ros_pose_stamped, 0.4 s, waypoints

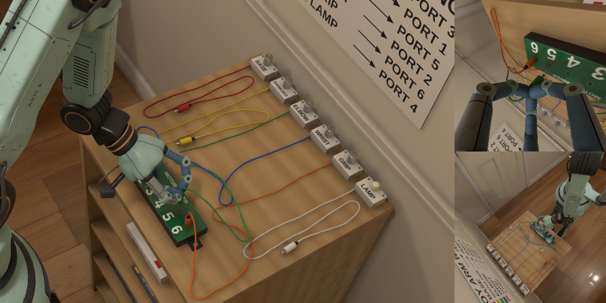R 350 -15 85, 47 -58 -66, 52 79 -32, 1, tips 0 -9 133, 6 4 130, -7 6 133. Base. Camera -89 -635 1249, 39 46 -80, 84 -53 11
pose: {position: {x: 0.3499, y: -0.0149, z: 0.0847}, orientation: {x: 0.201, y: 0.889, z: -0.255, w: 0.323}}
gripper: {position: 0.0008}
thumb: {thumb_x: 0.0000, thumb_y: -0.0087, thumb_z: 0.1330}
index: {index_x: 0.0062, index_y: 0.0035, index_z: 0.1304}
middle: {middle_x: -0.0072, middle_y: 0.0060, middle_z: 0.1333}
base: {forward: 0.0000, left: 0.0000, turn_left: 0.000}

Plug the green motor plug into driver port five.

pose: {position: {x: 0.3490, y: -0.0153, z: 0.0698}, orientation: {x: 0.201, y: 0.889, z: -0.256, w: 0.323}}
gripper: {position: 0.0000}
thumb: {thumb_x: 0.0000, thumb_y: -0.0039, thumb_z: 0.1298}
index: {index_x: 0.0041, index_y: 0.0024, index_z: 0.1292}
middle: {middle_x: -0.0013, middle_y: 0.0009, middle_z: 0.1283}
base: {forward: 0.0001, left: 0.0000, turn_left: 0.000}
